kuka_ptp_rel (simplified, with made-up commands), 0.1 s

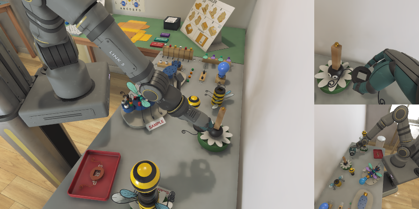R joints 69 31 34 119 -13 -7 26, 475 -237 157, 34 28 -90, 65 -76 1, 28, tips 13 10 104, 12 64 105, 5 38 53. Torso joints 577. Base. Camera 286 -567 594, 11 71 -70, 99 -16 -2

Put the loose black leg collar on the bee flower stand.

PTP_REL {A1 -5.29, A2 -1.04, A3 -3.21, A4 -2.61, A5 1.62, A6 2.34, A7 1.32}
GRIP(12.8)
